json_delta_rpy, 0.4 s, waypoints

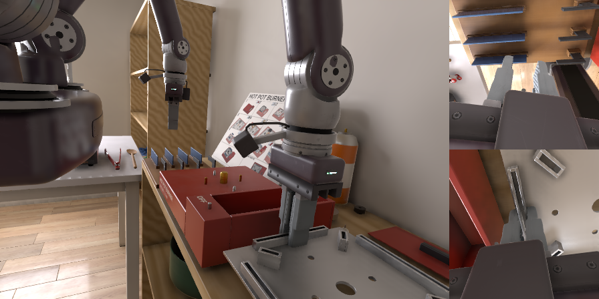R 401 -229 70, 0 1 -100, 0 -100 -1, 10. L 349 300 151, -1 0 -100, -26 -97 0, 30. Base. Camera 158 -492 262, 41 88 -22, 91 -41 7

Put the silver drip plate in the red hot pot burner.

{"right": {"position": {"x": 1.4, "y": 76.1, "z": 60.0}, "rotation": {"roll": -0.5, "pitch": 0.2, "yaw": 0.2}, "grip": 0.00}, "left": {"position": {"x": 0.3, "y": -0.2, "z": 0.5}, "rotation": {"roll": 0.0, "pitch": -0.1, "yaw": 0.3}}, "base": {"forward": 0.5, "left": 0.2, "turn_left": 0.0}}
